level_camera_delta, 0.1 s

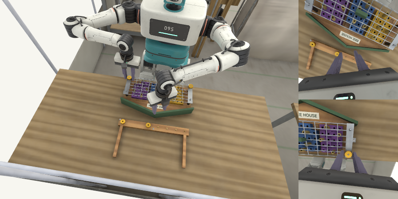R -90 772 599, 0 100 0, -98 0 22, 35. L 80 747 372, 0 100 1, 92 -1 40, 46. Base. Camera 878, 3 87 50, 100 -4 0

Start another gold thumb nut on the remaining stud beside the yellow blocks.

R500500500500442500500 L467530469499464500500 B500500500
